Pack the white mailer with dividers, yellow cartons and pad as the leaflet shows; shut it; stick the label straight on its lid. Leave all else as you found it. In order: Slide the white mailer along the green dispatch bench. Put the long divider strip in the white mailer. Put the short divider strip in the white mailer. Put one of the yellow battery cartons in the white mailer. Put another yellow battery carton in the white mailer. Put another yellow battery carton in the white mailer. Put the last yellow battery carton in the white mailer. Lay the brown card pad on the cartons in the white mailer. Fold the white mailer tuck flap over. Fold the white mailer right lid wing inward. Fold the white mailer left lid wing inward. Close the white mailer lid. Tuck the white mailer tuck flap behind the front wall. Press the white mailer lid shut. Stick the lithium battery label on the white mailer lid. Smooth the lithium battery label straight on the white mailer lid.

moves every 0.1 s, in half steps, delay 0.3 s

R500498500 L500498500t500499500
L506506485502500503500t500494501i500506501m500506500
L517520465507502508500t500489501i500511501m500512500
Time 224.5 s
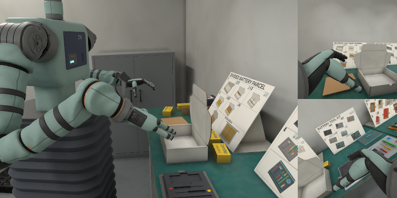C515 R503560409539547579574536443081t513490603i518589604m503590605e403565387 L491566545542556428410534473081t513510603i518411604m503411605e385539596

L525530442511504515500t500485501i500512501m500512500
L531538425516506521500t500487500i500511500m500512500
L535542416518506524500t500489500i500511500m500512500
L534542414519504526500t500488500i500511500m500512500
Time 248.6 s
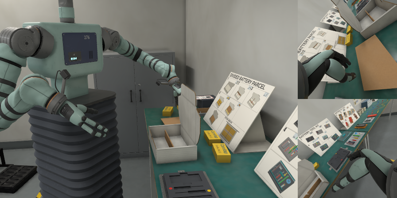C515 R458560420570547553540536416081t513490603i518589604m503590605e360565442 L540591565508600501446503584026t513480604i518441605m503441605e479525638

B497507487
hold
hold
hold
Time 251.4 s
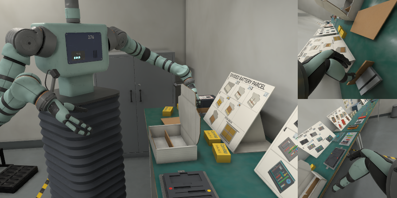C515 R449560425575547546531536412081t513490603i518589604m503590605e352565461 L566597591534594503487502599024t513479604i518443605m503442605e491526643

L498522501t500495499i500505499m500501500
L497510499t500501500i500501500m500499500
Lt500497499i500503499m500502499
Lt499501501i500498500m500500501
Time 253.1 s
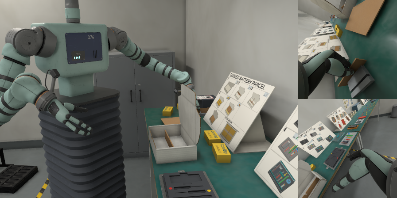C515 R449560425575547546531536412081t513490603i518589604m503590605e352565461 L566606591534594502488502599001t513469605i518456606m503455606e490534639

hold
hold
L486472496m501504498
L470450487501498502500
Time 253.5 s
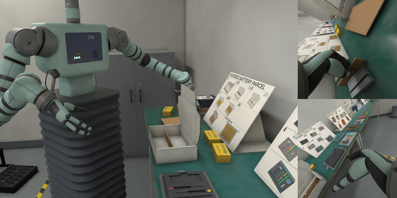C515 R449560425575547546531536412081t513490603i518589604m503590605e352565461 L566606591534594502488502599000t513468604i518456606m503455605e490534639

L446454469503492501500
L425468448504486503500
L417478430502486503500
L417486418500488504500e470536503
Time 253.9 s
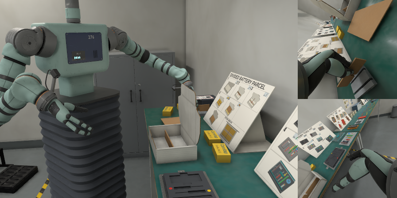C515 R449560425575547546531536412081t513490603i518589604m503590605e352565461 L562600589534594504486501599000t513468605i517456606m504455605e489529642

L424488419499486503500
L431488419501486502500
L432490417501488502500
L432490417501490502500
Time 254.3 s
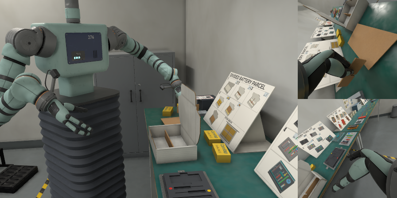C515 R449560425575547546531536412081t513490603i518589604m503590605e352565461 L543596574531595509476499597000t513468605i517456606m504455605e486523646

L434490416501492502500e474584446
L435488413499494503500
L436484415498494501500
L437484414500496500500
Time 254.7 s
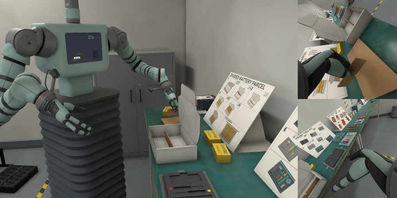C515 R449560425575547546531536412081t513490603i518589604m503590605e352565461 L528594556529595512467498594000t513468605i517456606m504455605e478543639

L439482413
L443480411
L446482409500502500500
L451482406499504498500
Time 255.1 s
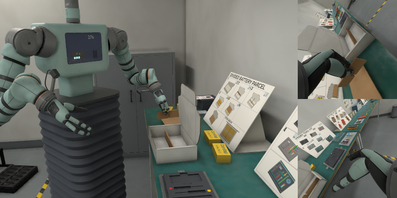C515 R449560425575547546531536412081t513490603i518589604m503590605e352565461 L514591536529595513463498593000t513468605i517456606m504455605e473560623

L459480404499508498500
L466482402497510499500
L478486400496510497500
L495490402496512497500e540496416
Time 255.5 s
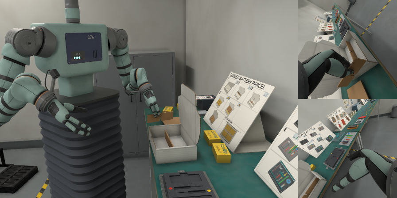C515 R449560425575547546531536412081t513490603i518589604m503590605e352565461 L503588515530595513465498594000t513468605i517456606m504455605e470571601

L529500417496516497500e566484442
L557514438496516497500e574478468
L560522468497512499500
L546524492497508499500
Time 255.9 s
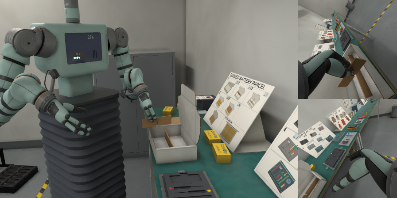C515 R449560425575547546531536412081t513490603i518589604m503590605e352565461 L500585492533594509474500596000t513468605i517456606m504455605e474573579

L525516504
L507504505
hold
hold
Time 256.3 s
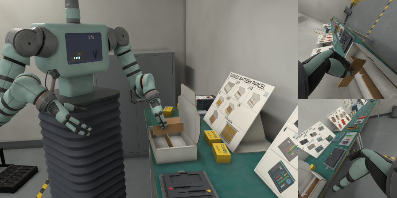C515 R449560425575547546531536412081t513490603i518589604m503590605e352565461 L511590485534594505481501598000t513468605i517456606m504455605e486570575

hold
hold
L500496504
L500496504
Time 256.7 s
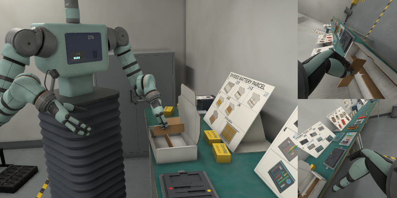C515 R449560425575547546531536412081t513490603i518589604m503590605e352565461 L511591485534594505481502598000t513468605i517456606m504455605e487569576

L500498504
hold
hold
L499516503494504501500
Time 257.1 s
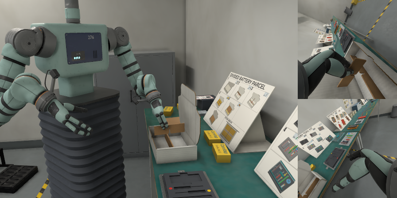C515 R449560425575547546531536412081t513490603i518589604m503590605e352565461 L511591486534594505481502598000t513468605i517456606m504455605e487569577

L500534504490508503500
L498534505
L499528503
L498526501
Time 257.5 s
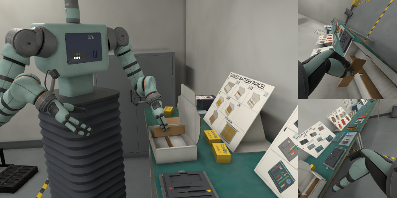C515 R449560424575547546531536412081t513490603i518589604m503590605e352565461 L511594486534594501483504599000t513468605i517456606m504455605e487569578

L498524501
L499522503
L499522503
L499522503
